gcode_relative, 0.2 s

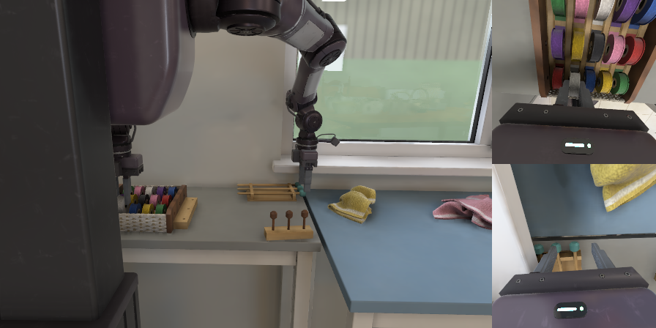R 583 -421 54, 0 0 -100, -100 -4 0, 68. L 380 98 73, 0 0 -100, -1 -100 0, 17. Camera -468 -228 411, 96 0 -27, 0 -100 1

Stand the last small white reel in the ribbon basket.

T1 G91 G1 X0.0 Y0.0 Z0.0 A0.0 B0.0 C0.0 S29.7
T2 G91 G1 X0.0 Y-0.5 Z-16.0 A0.0 B0.0 C0.0 S0.4
